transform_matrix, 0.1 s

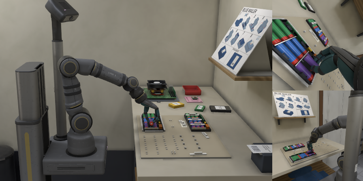R 401 76 53, 0 -10 -99, 100 1 0, 13, tips 13 26 104, 19 51 105, 6 51 105. Base. Camera 264 -1561 668, 3 96 -27, 100 -3 1
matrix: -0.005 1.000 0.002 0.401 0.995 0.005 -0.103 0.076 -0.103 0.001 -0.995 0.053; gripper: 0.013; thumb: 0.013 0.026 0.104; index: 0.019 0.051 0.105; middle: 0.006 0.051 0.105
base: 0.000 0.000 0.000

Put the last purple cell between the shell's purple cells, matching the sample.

matrix: 0.004 1.000 0.002 0.402 0.995 -0.003 -0.104 0.076 -0.104 0.002 -0.995 0.051; gripper: 0.001; thumb: 0.014 0.040 0.100; index: 0.018 0.043 0.102; middle: 0.005 0.045 0.102
